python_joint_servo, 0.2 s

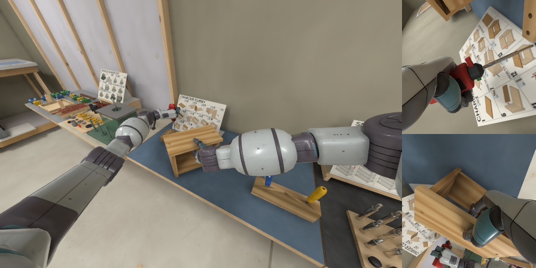R joints 114 15 -115 108 21 -47 -91, 719 229 967, 74 67 1, 2 0 -100, 11, tips 22 40 152, 35 72 154, 5 72 154. L joints 76 35 -24 37 -44 52 1, 1035 491 984, 100 -1 -4, 1 99 -12, 0, tips 13 -56 140, 27 -38 131, 8 -44 97. Torso joints 473. Base. Head 18 37. Camera 203 28 1448, 76 25 -60, 31 -95 0
right.servo_j([1.987, 0.269, -2.004, 1.884, 0.358, -0.818, -1.596])
right.gripper.move(0.011)
right.move_thumb(0.022, 0.040, 0.152)
right.move_index(0.035, 0.072, 0.154)
right.move_middle(0.005, 0.072, 0.154)
left.servo_j([1.320, 0.614, -0.425, 0.647, -0.772, 0.916, 0.018])
left.gripper.move(0.000)
left.move_thumb(0.013, -0.056, 0.140)
left.move_index(0.027, -0.038, 0.131)
left.move_middle(0.008, -0.044, 0.097)
torso.move(0.473)
base.move(0.000, 0.000, 0.000)
head.move(0.318, 0.645)

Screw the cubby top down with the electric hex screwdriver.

right.servo_j([1.987, 0.270, -2.005, 1.885, 0.354, -0.821, -1.596])
right.gripper.move(0.000)
right.move_thumb(0.026, 0.078, 0.136)
right.move_index(0.029, 0.048, 0.143)
right.move_middle(0.007, 0.060, 0.147)
left.servo_j([1.319, 0.618, -0.431, 0.655, -0.776, 0.910, 0.031])
left.move_thumb(0.017, -0.075, 0.133)
left.move_index(0.027, -0.035, 0.128)
left.move_middle(0.009, -0.039, 0.093)
